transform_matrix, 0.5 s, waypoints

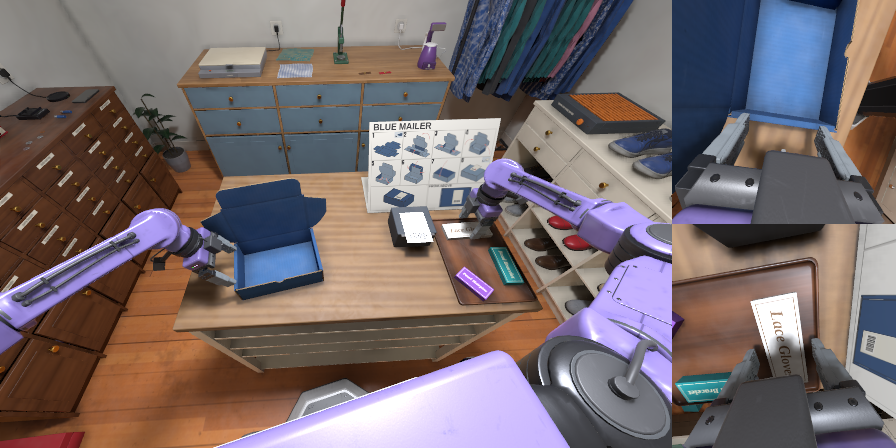R 478 -572 903, 0 0 -100, 98 -18 0, 76. L 515 169 939, -1 -38 -92, -100 4 -1, 93. Base. Head -16 52. Camera 120 -21 1537, 59 -17 -79, -27 -96 0
right matrix: 0.183 0.983 -0.004 0.478 0.983 -0.183 0.002 -0.572 0.001 -0.004 -1.000 0.903; gripper: 0.076
left matrix: -0.044 -0.999 -0.009 0.515 -0.922 0.044 -0.384 0.169 0.384 -0.009 -0.923 0.939; gripper: 0.093
base: 0.000 0.000 0.000
head: -0.274 0.907

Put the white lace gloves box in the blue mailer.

right matrix: 0.183 0.983 -0.001 0.480 0.983 -0.183 0.003 -0.572 0.003 -0.002 -1.000 0.886; gripper: 0.052
left matrix: -0.042 -0.999 -0.014 0.514 -0.927 0.044 -0.373 0.170 0.373 -0.003 -0.928 0.931; gripper: 0.094
